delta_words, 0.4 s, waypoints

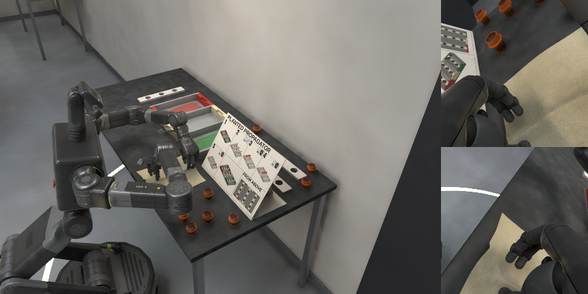R -297 1117 1313, 0 100 -1, -55 1 84, 31, tips 14 24 124, 24 70 125, 6 71 125, -10 40 66, -22 39 60. L -154 1118 1400, -1 100 0, -54 -1 84, 32, tips 15 -24 124, 24 -70 125, 6 -70 125, -10 -40 66, -22 -39 60. Base. Camera 1157, 0 59 81, 100 -1 0

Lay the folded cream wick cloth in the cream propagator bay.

R left 1 down 8 tipaway 0t500500500i500500500m500499499r500500500l501500499 L right 1 down 7 tipaway 0 open 1t500500500i500500500m500499500r500500500l500501499 B500500500
